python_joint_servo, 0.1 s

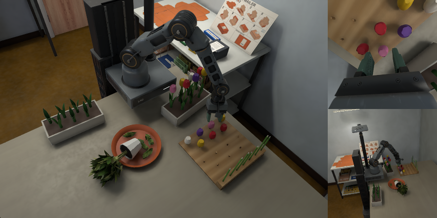R joints -32 40 105 -27 31 89, 480 209 107, 20 -15 -97, -57 -82 1, 47. Torso joints 516. Base. Camera 895 -476 1058, -49 41 -77, 59 81 5
arm.servo_j([-0.555, 0.700, 1.841, -0.464, 0.550, 1.550])
arm.gripper.move(0.047)
torso.move(0.516)
base.move(0.000, 0.000, 0.000)

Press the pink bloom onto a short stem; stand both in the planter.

arm.servo_j([-0.554, 0.722, 1.839, -0.480, 0.530, 1.568])
